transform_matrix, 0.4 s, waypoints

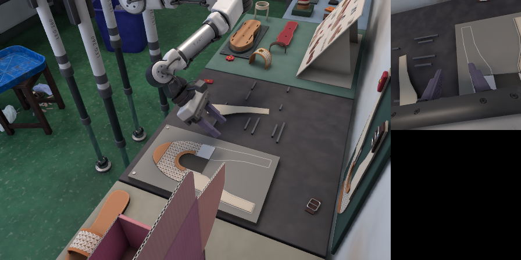R 724 -209 854, 68 24 -69, 32 -95 -1, 49. Base. Camera 1099 -760 1485, -46 55 -69, 80 60 -5
matrix: 0.658 0.316 0.684 0.724 0.208 -0.949 0.238 -0.209 0.724 -0.014 -0.690 0.854; gripper: 0.049
base: 0.000 0.000 0.000

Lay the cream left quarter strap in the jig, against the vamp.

matrix: 0.577 0.580 0.575 0.701 0.382 -0.814 0.438 -0.051 0.722 -0.033 -0.691 0.834
